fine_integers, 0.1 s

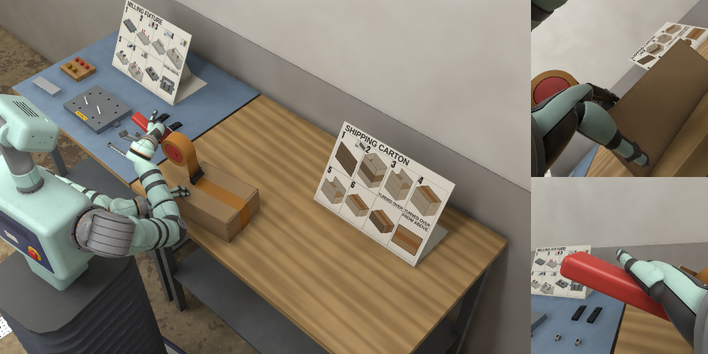R 528 145 220, 37 74 -56, 93 -28 25, 0, tips 54 80 66, 17 31 65, 3 33 60. L 402 -60 78, 62 -30 -73, -66 31 -69, 81, tips 13 11 103, 18 -88 104, 4 -90 105. Base. Camera -476 -1155 1643, 53 43 -73, 59 -81 -5
52802,14491,22004,-19013,-16099,-12204,0,5419,8006,6624,1727,3075,6522,333,3299,5967,40155,-5953,7780,-13918,21984,-8789,8060,1252,1076,10314,1769,-8840,10421,359,-9043,10537,0,0,0

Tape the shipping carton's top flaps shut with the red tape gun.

52782,15265,21842,-18964,-15977,-12258,0,5380,7965,6676,1830,3183,5789,410,3580,5324,40190,-5864,7369,-13991,22104,-8631,7222,1249,1038,10278,1709,-7523,10659,371,-8443,10663,8,9,0
